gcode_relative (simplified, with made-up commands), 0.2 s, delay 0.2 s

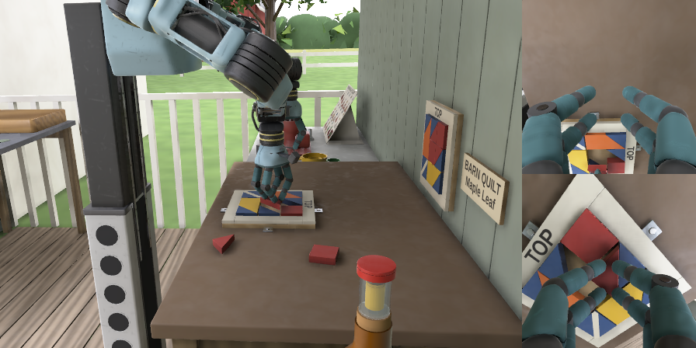R 305 -37 62, 0 0 -100, -71 -70 0, 6, tips 20 -11 130, 19 11 130, -19 11 130, -19 -11 130. L 340 238 131, 0 0 -100, 100 -4 0, 29, tips 18 23 131, 19 -23 131, -19 -23 131, -19 23 131. Base. Camera 365 -1114 446, -8 95 -29, 100 7 -3

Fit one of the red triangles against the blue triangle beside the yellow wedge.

T1 G91 G1 X0.0 Y-1.1 Z-2.3 A0.0 B0.0 C0.0 S0.5
T2 G91 G1 X0.0 Y0.0 Z0.0 A0.0 B0.0 C0.0 S29.3
